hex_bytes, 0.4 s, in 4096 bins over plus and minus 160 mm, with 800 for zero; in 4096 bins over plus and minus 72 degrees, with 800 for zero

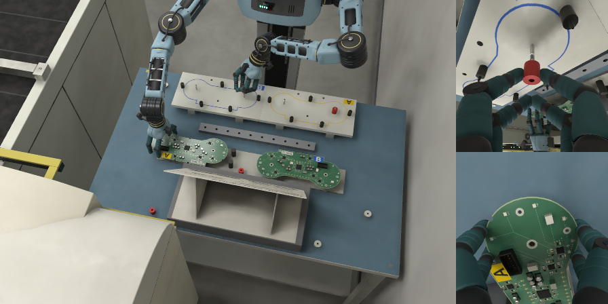R -285 1489 919, 0 100 0, 50 0 87, 95, tips 19 -56 132, 19 55 132, -19 56 132, -19 -56 132. L 12 1424 1114, -42 88 -21, 46 0 -89, 14, tips 18 14 130, 19 -15 130, -19 -6 127, -19 5 127. Base. Camera 1526, -2 86 50, 100 3 0

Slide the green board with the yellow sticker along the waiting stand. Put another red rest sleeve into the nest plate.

80080080080080080047F80080080080080080080080080080080080082D7FC85F7FC809812FFD800800800800800800800800800800800800800800800
